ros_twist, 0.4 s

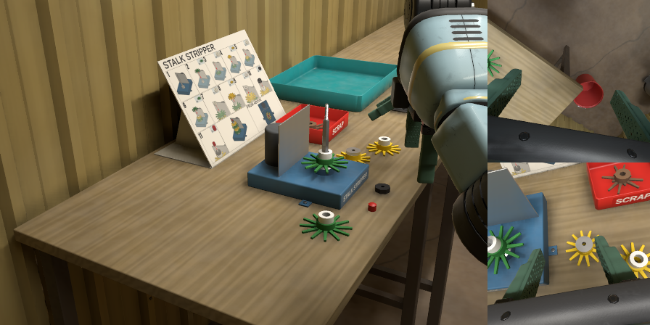R 420 -507 153, 71 -28 -64, -37 -93 0, 62. L 428 57 287, 0 0 -100, 0 100 0, 110. Base. Camera 586 820 629, 11 -90 -42, -99 -12 -2

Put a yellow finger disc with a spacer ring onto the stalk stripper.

right_twist: {linear: {x: -0.070, y: -0.192, z: -0.120}, angular: {x: 0.00, y: 0.01, z: -0.10}}
right_gripper: {position: 0.062}
left_twist: {linear: {x: 0.000, y: 0.000, z: 0.000}, angular: {x: 0.00, y: 0.00, z: 0.00}}
left_gripper: {position: 0.110}
cmd_vel: {linear: {x: 0.000, y: 0.000}, angular: {z: 0.000}}
